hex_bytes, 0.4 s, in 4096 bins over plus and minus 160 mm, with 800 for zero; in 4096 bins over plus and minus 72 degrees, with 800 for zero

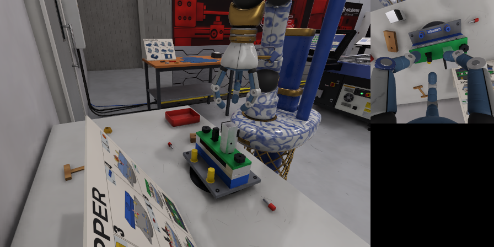R 132 174 492, 0 100 0, -33 0 -94, 47, tips 0 -31 147, 27 16 147, -27 16 147. Base. Camera 394, 1 44 90, 100 -2 0

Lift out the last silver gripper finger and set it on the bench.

805A0A84B807801973AAF800800800800800800800800800800800800
